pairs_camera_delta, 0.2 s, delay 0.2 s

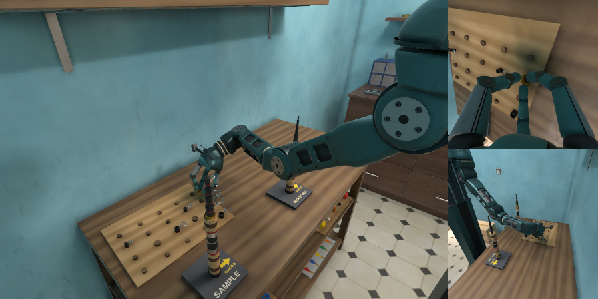R -90 141 912, -40 88 26, 81 20 55, 16, tips 0 -15 151, 13 8 152, -16 9 152. Base. Camera 625, -3 -87 -49

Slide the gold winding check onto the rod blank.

position x=+4 y=-12 z=-4 rotation rx=+6.5 ry=-1.5 rz=+3.2 grip=-4 thumb thumb_x=+0 thumb_y=+1 thumb_z=-1 index index_x=-2 index_y=-1 index_z=-1 middle middle_x=+2 middle_y=-2 middle_z=-1 | base forward=+0 left=+0 turn_left=+0.0
